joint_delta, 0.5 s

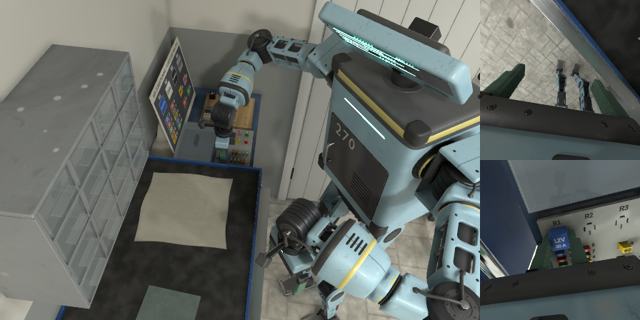R joints 58 73 -80 113 68 -69 73, 330 -388 38, -1 0 -100, -50 -86 0, 27. L joints 95 46 -84 111 90 -95 65, 415 207 252, 0 0 -100, 0 -100 0, 110. Torso joints 518. Base. Camera 727 544 1098, -31 -61 -73, -91 41 5

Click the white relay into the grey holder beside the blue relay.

R504504504507505492500515 L499500499499500501499500 B500500500
